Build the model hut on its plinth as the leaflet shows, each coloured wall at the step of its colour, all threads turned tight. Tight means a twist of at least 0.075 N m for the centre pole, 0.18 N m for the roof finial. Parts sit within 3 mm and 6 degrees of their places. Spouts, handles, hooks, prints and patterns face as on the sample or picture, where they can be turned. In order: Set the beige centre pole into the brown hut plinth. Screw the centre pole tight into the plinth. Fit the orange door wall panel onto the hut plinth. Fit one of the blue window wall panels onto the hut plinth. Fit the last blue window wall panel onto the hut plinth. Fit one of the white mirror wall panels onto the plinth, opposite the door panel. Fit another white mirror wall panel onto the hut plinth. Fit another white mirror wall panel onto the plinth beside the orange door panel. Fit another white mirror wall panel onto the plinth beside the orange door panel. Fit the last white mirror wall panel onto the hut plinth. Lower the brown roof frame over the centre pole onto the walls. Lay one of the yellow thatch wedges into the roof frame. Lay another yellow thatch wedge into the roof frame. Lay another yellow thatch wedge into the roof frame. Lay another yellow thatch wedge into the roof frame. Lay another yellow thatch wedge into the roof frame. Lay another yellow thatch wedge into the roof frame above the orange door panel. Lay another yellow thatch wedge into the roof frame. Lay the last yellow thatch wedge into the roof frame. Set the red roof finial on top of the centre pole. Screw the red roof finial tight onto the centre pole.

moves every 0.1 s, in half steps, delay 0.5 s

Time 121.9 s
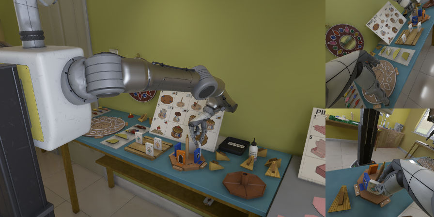C519 R539638518500595469401496487000t517542634i517562635m507548568r489546560e533553472 L373606585500600500409500459104t509510633i525388635m506387635r489387631e289505537

R499506496t503536482
R497506497t503536482
R497504497t503536482
Rt503536482
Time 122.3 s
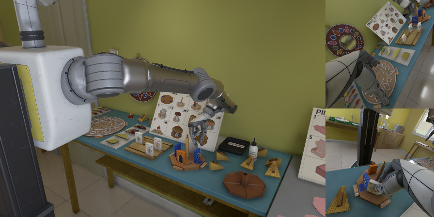C519 R539639518499595468401494487000t517542634i517562635m507548568r489546560e532555473 L374606585500600500409500459104t509510633i525388635m506387635r489387631e289505537

Rt503536482
Rt503536481
Rt502535481
R500504494t502535482
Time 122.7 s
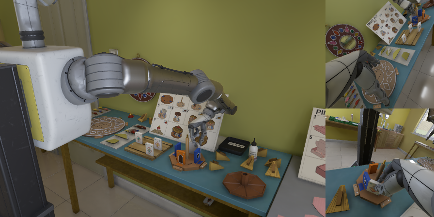C519 R539640518499595468401494487000t517542634i517562635m507548568r489546560e531557473 L373606585500600500409500459104t509510633i525388635m506387635r489387631e289505537

R500508494t502535482
R500512494t502535482
R500516494t502535482
R499520491t502535482
R499522491t502535482
R498522493t502535482
